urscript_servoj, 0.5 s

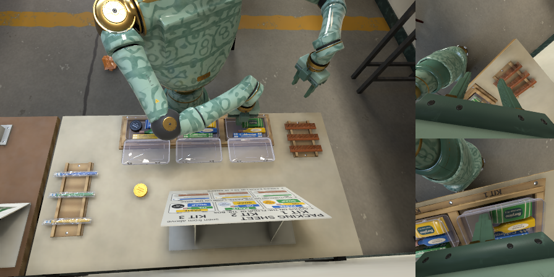R joints 65 6 -89 98 95 -111 157, 346 44 28, -1 1 -100, 50 87 1, 0. L joints 60 63 -60 123 115 -117 4, 390 288 133, 0 -1 -100, 100 0 0, 60. Torso joints 353. Base. Camera 675 -378 883, -35 29 -89, 54 84 6
servoj([1.1400, 0.1095, -1.5588, 1.7112, 1.6661, -1.9326, 2.7384]) # right
rq_move(255) # right
servoj([1.0498, 1.1002, -1.0478, 2.1443, 2.0027, -2.0466, 0.0703]) # left
rq_move(117) # left
set_torso([0.353])
set_base([0.000, 0.000, 0.0000])

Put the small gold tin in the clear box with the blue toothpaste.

servoj([1.2698, 0.3126, -1.4973, 1.9805, 1.8672, -2.0497, 2.5399]) # right
servoj([1.0454, 1.0991, -1.0478, 2.1423, 1.9979, -2.0435, 0.0670]) # left
set_torso([0.354])
set_base([0.000, 0.000, 0.0002])
